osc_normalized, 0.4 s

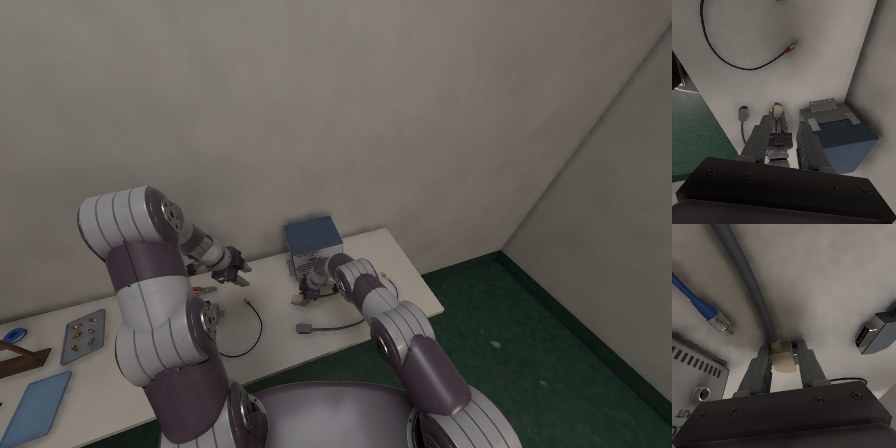R 504 146 17, -5 42 -91, -99 -13 0, 36. L 453 307 245, 21 -24 -95, 98 9 20, 38. Base. Camera 26 4 891, 73 1 -69, 2 -100 0

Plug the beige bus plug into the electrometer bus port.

[-0.019, 0.031, 0.026, -0.001, -0.001, -0.062, 0.44, 0.000, 0.000, 0.000, 0.000, 0.000, 0.000, 0.20, 0.000, 0.000, 0.000]
